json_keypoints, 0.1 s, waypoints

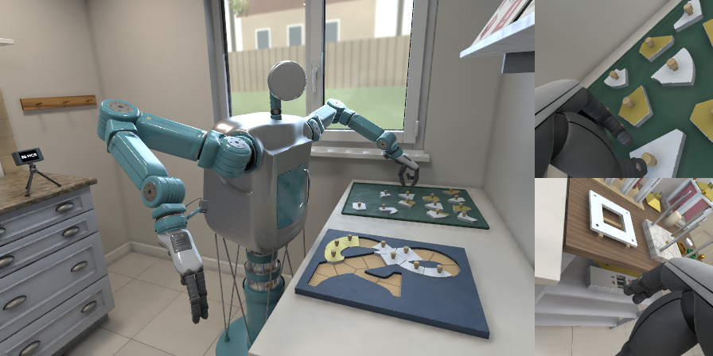R 198 -540 122, -5 0 -100, 88 -47 -5, 96, tips 15 -12 123, 21 106 124, 4 106 125. L 430 567 70, -1 0 -100, -97 -26 1, 9, tips 15 -30 124, 15 -64 125, 7 -44 74. Base. Camera 635 -908 527, -52 80 -28, 84 54 -4
{"right": {"points": [204.2, -540.1, 242.0, 147.1, -512.4, 124.8, 249.2, -567.1, 119.5], "thumb": [15.0, -12.0, 123.1], "index": [21.2, 105.6, 124.2], "middle": [4.0, 106.3, 125.3]}, "left": {"points": [430.3, 567.6, 190.0, 415.9, 563.8, 70.1, 443.4, 571.2, 69.9], "thumb": [15.3, -30.3, 124.2], "index": [15.1, -64.1, 125.2], "middle": [6.5, -43.6, 74.1]}, "base": [0.0, 0.0, 0.000]}

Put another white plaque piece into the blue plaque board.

{"right": {"points": [203.0, -539.4, 242.3, 146.9, -512.1, 124.5, 249.1, -566.8, 120.3]}, "left": {"points": [430.2, 567.9, 175.0, 416.2, 564.2, 55.1, 443.1, 571.2, 55.0], "thumb": [14.6, -31.2, 124.2], "index": [15.9, -63.7, 125.2], "middle": [5.7, -43.4, 73.8]}, "base": [0.1, 0.1, 0.000]}
